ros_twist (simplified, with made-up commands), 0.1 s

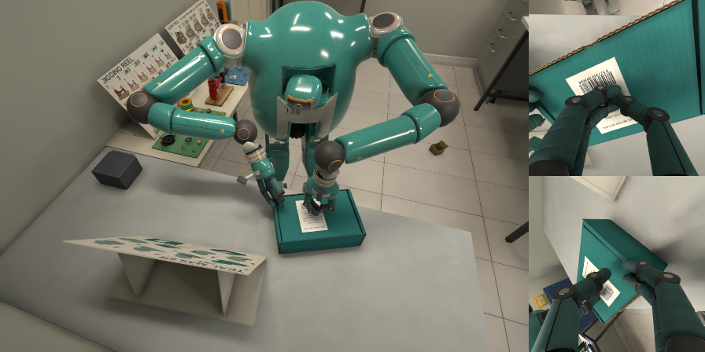R 419 -115 881, 53 36 -76, -63 -43 -65, 15, tips 0 -17 145, 12 15 146, -12 15 147. L 448 3 871, 0 -1 -100, 39 92 -1, 0, tips 0 1 143, 12 -2 144, -12 -1 145. Base. Camera 894 -148 1580, -64 -1 -77, 4 100 -4

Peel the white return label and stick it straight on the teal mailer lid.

right_twist: {linear: {x: 0.000, y: 0.000, z: 0.000}, angular: {x: 0.00, y: 0.00, z: 0.00}}
right_gripper: {position: 0.020}
right_thumb: {thumb_x: 0.000, thumb_y: 0.000, thumb_z: 0.000}
right_index: {index_x: 0.000, index_y: 0.000, index_z: 0.000}
right_middle: {middle_x: 0.000, middle_y: 0.000, middle_z: 0.000}
left_twist: {linear: {x: 0.116, y: -0.011, z: 0.003}, angular: {x: 0.00, y: 0.00, z: 0.00}}
left_gripper: {position: 0.000}
left_thumb: {thumb_x: 0.000, thumb_y: 0.070, thumb_z: 0.030}
left_index: {index_x: 0.000, index_y: -0.060, index_z: 0.020}
left_middle: {middle_x: 0.000, middle_y: -0.059, middle_z: 0.019}
cmd_vel: {linear: {x: 0.000, y: 0.000}, angular: {z: 0.00}}
